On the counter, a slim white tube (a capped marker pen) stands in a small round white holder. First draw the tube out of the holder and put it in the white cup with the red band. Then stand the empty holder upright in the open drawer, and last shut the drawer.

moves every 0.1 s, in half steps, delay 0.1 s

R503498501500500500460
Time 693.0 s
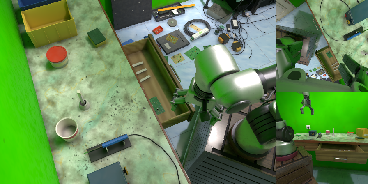C562 R542683328500600500407500538112

R491502508498502501460
R473508518496506505460
R449518529493512507500
R430526539491518511460
R419530544489520512480
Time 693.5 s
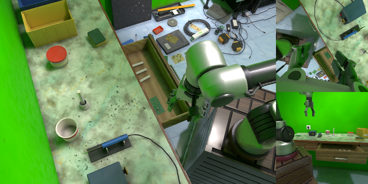C562 R534687332497600496410499544073

R417530545489520512500
R417532545490520514500
R417532545490520514500
R417532545490520514500
R416530546488520515500
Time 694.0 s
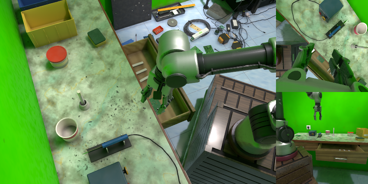C562 R510696344485598486420496560058

R417530545488520515500
R417530545490520514500
R417530545490520514500
R417530545488522515500
R417530545488522515500
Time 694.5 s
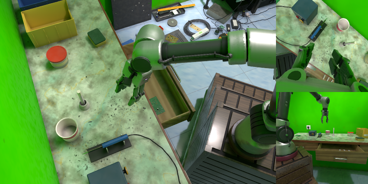C562 R484707357469593480435495576058

R416530546490520514500
R416530546489520512500
R417530545487520513500
R417530545488520515500
R416530544488520515500
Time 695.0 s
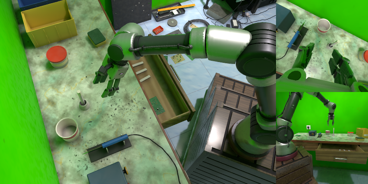C562 R461716370456587477451498587058

R427526539490518514500
R446518531492514510500
R469508518496510508500
hold
hold
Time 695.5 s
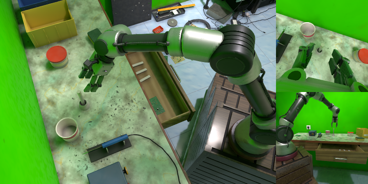C562 R448721376447582477461500592058

R503496501500500500500
hold
hold
R495508496
R482526491
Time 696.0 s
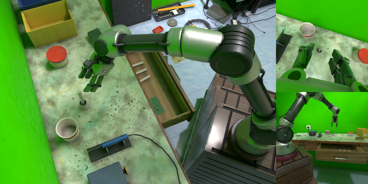C562 R447722376447582477461500592058

R470546484
R463558481
R467554483
R472542487
R484524494
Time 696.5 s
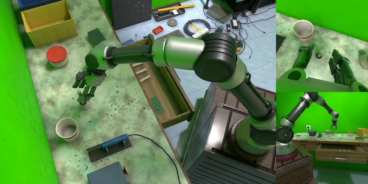C562 R438736372448582477461500592058

hold
R503496501
hold
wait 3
R504494502
R504492502
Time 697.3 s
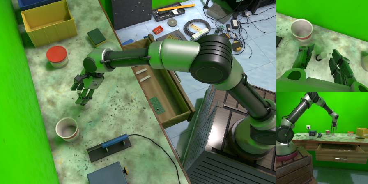C562 R437738371447582477461500592058

hold
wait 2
R503496501500500500460
R504496502500500500460
R504496502500500500460
hold
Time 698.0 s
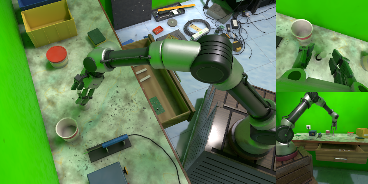C562 R438737372447582477461500592044

R503496501500500500460
R503496501500500500480
hold
hold
hold
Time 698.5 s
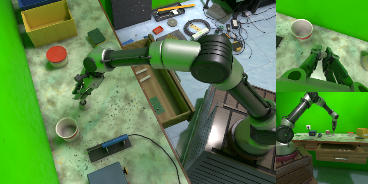C562 R438737371448582477461500592015

hold
R503486501
R503466501
R503440501
R503418501502500496500
R493418483503500493500
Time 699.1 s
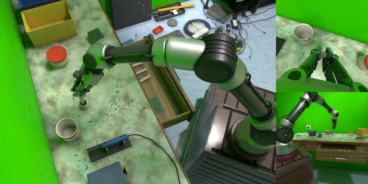C562 R438726371448583478461500592015

R474436450503500491500
R461462423505500489500
R455482410503500491500
R453492407504500492500
R453498407504500492500
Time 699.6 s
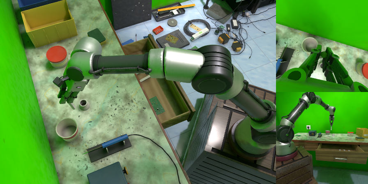C562 R429717354456588481461501592015

R458498415503500493500
R469496434501500494500
R480496458501500497500
R493496483
R501496497
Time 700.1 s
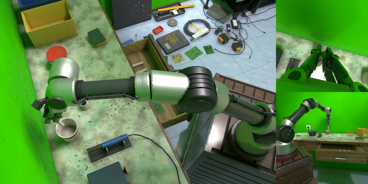C562 R419717336461591483461500592015

hold
hold
R503496501
R503504501
R504524499
R503548498
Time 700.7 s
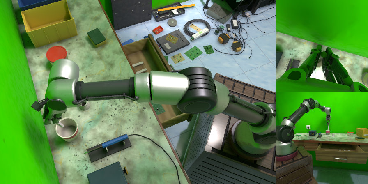C562 R419719336461590483461500592015

R503570498
R503572498
R503554498500500500500
R504534499
R506526501
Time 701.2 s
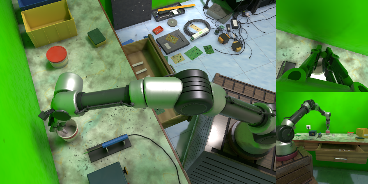C562 R419737335461591483461500592015

R503518501
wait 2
R504500502500500500540
R504500502500500500540
R503500501500500500540
R503500501500500500540
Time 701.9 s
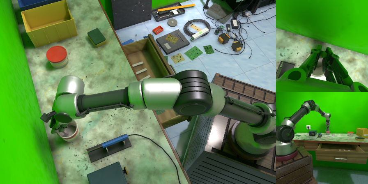C562 R419739335461591483461500592015

R501500502500500500540
R502494503500500500525
R504494502
hold
hold
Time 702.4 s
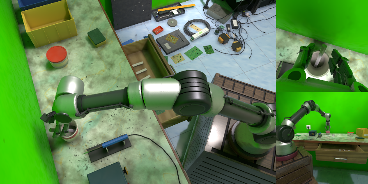C562 R419740335461591483461500592057

hold
hold
hold
R503476501502500496500
R506454506503500493500
R516446528504500488500
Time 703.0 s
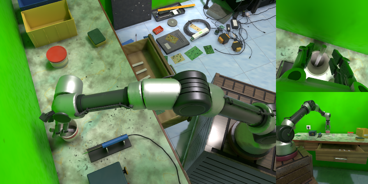C562 R419737335463592484461500592058

R528450553506500484500
R537470571508500483500
R544488584509500482500
R548498591508500480500
R548500591507500481500
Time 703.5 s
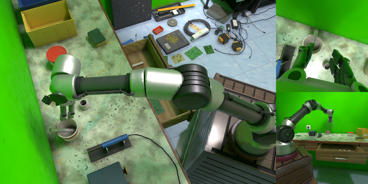C562 R428729352477597490461500592058

R547508589507500481500
R542518582508500480500
R529528555507500486500
R517534525505500489500
R508524509
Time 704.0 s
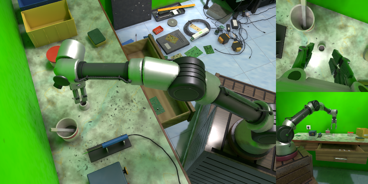C562 R437735371492600496461500592058

hold
hold
R503496501
R503500501
R503522501
R503548501
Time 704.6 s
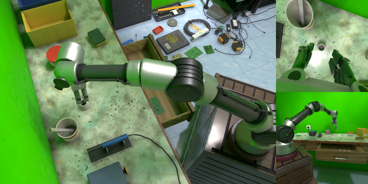C562 R437737371493600497461500592058

R503570501
R503578501
R503564501
R503544501
R503522501
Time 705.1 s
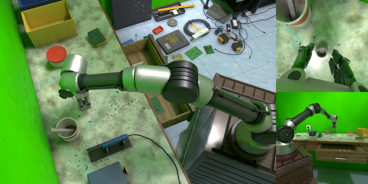C562 R437754371494600497461500592058

hold
hold
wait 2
R503496501500500500460
R503496501500500500460
R503496501500500500460
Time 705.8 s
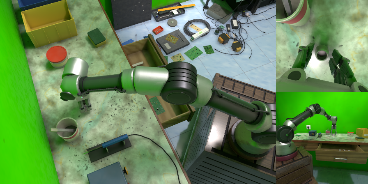C562 R437758371493600497461500592058

hold
R504496502500500500460
R502496503500500500465
hold
R503496501
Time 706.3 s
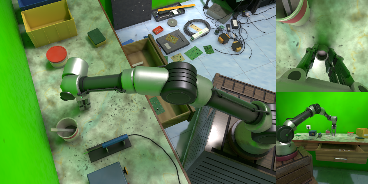C562 R437758371494600497461500592033

R503482501
R503460501
R520446508
R551446526
R576460543
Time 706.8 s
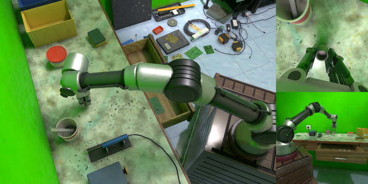C562 R440750373493600497461500592033

R591480547
R596494551
R599496552
R599496552
R596496551
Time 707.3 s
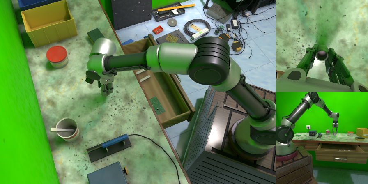C562 R465746386493600497461500592033

R596496551
R597496553
R599496552
R598498550
R596498551
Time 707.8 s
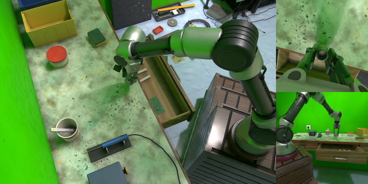C562 R491746400493600497461500592033

R597500553
R588518550
R574548540
R552564528
R526560514
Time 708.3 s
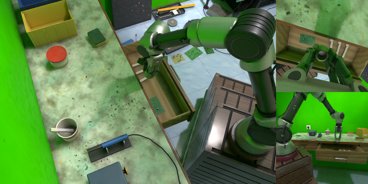C562 R514754412493600497461500592033

R508542504
R500516500
hold
R503496501
hold
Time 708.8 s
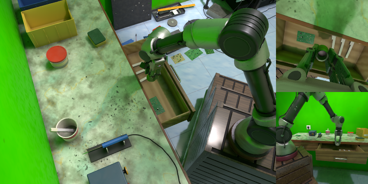C562 R515761413494600497461500592033

R503508501
R501528502
R501552502
R501576502
R501586502
R502586503
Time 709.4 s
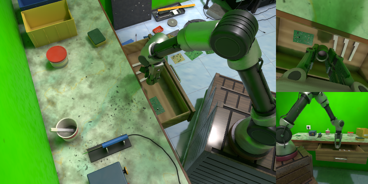C562 R515773413494600497461501592033

R504570502
R503548501
R503530501
R501522502
R503514501
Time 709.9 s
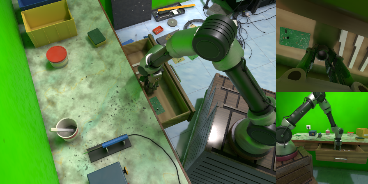C562 R515790413494600497461500592033

hold
hold
R502502499500500500525
hold
hold
hold
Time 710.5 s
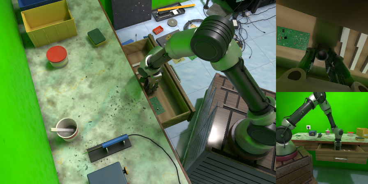C562 R515792413494600497461500592033

R501498502
hold
hold
R503496501
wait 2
R501474502
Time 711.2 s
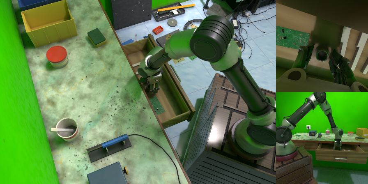C562 R515793413494600497461500592058

R503448501
R503420501
R504404502
R512396507
R525404512
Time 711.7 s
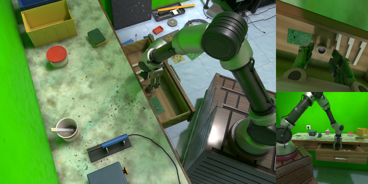C562 R516777414493600497461500592058

R551432526
R577460540
R591482547
R595494550
R595500550
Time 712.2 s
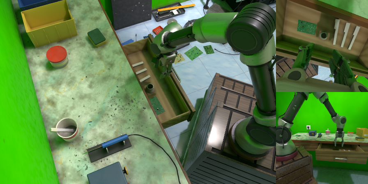C562 R530762421493600497461500592058

R595500550
R595502550
R591512547
R569544536
R540576521
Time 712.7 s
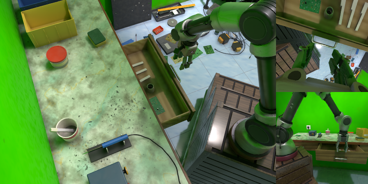C562 R557764435493600497461500592058

R517596511
R504598502
R499580498
R499558498
R502530499
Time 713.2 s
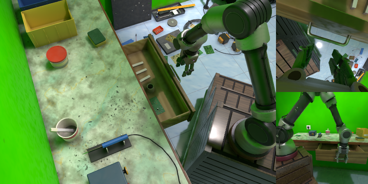C562 R560786437494600497461501592058

R503508501
hold
R501498502500502500500
hold
hold
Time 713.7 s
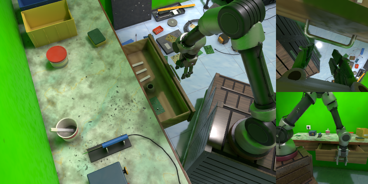C562 R560790437494600497462500592058

hold
hold
R502498499
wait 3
R487498494
R471496488
R457496483
R448498479499500503500
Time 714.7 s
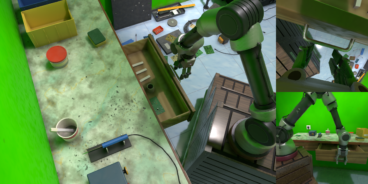C562 R556790435494600497462500592058

R432498473
R423498467498498504500
R417498466498498504500
R419498468498500504500
R420496466499500506500
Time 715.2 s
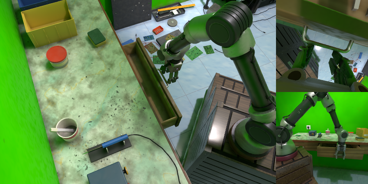C562 R538790428492600496461500592058

R420496466
R424496469498500504500
R434496472498500504500
R451498480
R467496486
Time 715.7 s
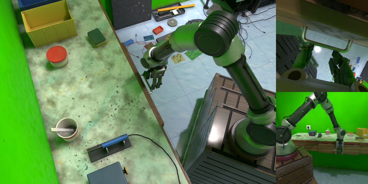C562 R515790418490599495462500592058

R476496489
R477496491
hold
R494496499
hold
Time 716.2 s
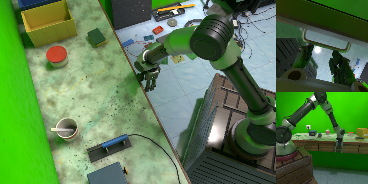C562 R510790416490599495462500593058

hold
R513492506
R530486513
R552466521
R560444525
R555428521
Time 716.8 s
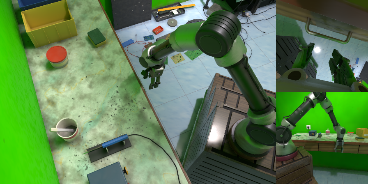C562 R518785419489599495462500592058

R539422515
R527434511
R520452508
R511474505
hold
